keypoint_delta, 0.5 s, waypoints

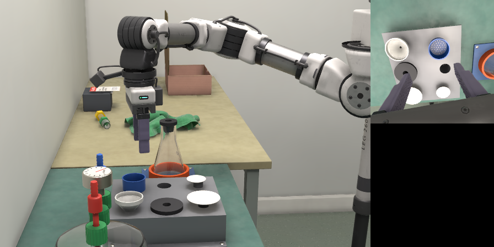R -91 350 1050, 1 100 0, -22 0 98, 72. Camera 1310, 0 29 96, 100 0 0

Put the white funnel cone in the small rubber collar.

R482543420498501500498500500
